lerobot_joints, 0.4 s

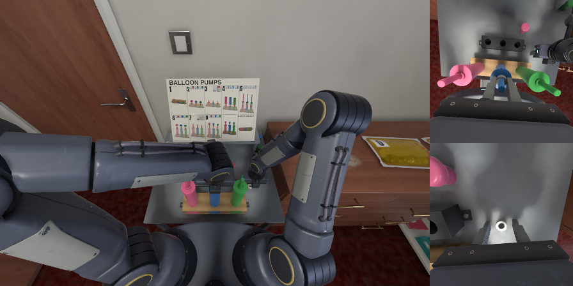R joints -12 43 -13 124 -39 18 40, 361 -180 13, 0 1 -100, 0 -100 -1, 48. L joints -53 16 4 123 -26 55 72, 270 -1 236, 18 0 -98, 1 -100 0, 23. Torso joints 515. Base. Camera 48 -1 743, 63 0 -78, 0 -100 0
{"right_j1.pos": -11.5, "right_j2.pos": 43.1, "right_j3.pos": -12.9, "right_j4.pos": 124.4, "right_j5.pos": -39.4, "right_j6.pos": 17.5, "right_j7.pos": 39.9, "right_grip.pos": 43, "left_j1.pos": -52.6, "left_j2.pos": 16.1, "left_j3.pos": 3.8, "left_j4.pos": 122.6, "left_j5.pos": -25.6, "left_j6.pos": 55.1, "left_j7.pos": 72.2, "left_grip.pos": 21, "t1.pos": 515.3, "forward.pos": 0.0, "left.pos": 0.0, "turn_left.pos": 0.0}

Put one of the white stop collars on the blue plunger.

{"right_j1.pos": -11.4, "right_j2.pos": 43.2, "right_j3.pos": -12.7, "right_j4.pos": 124.2, "right_j5.pos": -39.3, "right_j6.pos": 17.7, "right_j7.pos": 39.8, "right_grip.pos": 7, "left_j1.pos": -52.6, "left_j2.pos": 16.2, "left_j3.pos": 3.8, "left_j4.pos": 122.6, "left_j5.pos": -25.6, "left_j6.pos": 55.1, "left_j7.pos": 72.2, "left_grip.pos": 43, "t1.pos": 515.1, "forward.pos": 0.2, "left.pos": 0.0, "turn_left.pos": 0.0}
